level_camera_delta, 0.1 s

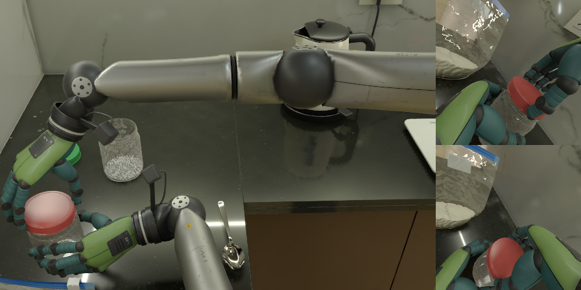R -278 558 574, 0 100 0, -82 0 -57, 79, tips 14 5 124, 21 98 125, 4 100 125, -13 94 122, -28 94 107. L -278 620 579, -89 21 40, 41 0 91, 84, tips 17 -1 125, 21 -103 125, 4 -96 126, -13 -95 122, -27 -95 107. Camera 689, 0 60 80, 100 0 0

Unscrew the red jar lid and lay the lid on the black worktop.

R500499497499500500484t506549488i499474501m501487500r500494500l499499500 L500500501499500500485t499453493i500519503m500511500r500507500l500499499
